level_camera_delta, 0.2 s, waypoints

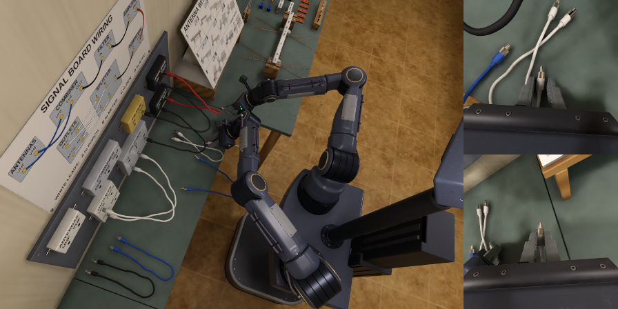R 151 1122 714, -63 78 6, 47 31 83, 12. L 88 1169 572, -57 82 -3, -6 0 100, 21. Base. Camera 1985, 14 91 40, 99 -15 0

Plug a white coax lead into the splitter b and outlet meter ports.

R500499500501499499488 L497500499499500500500 B500500500
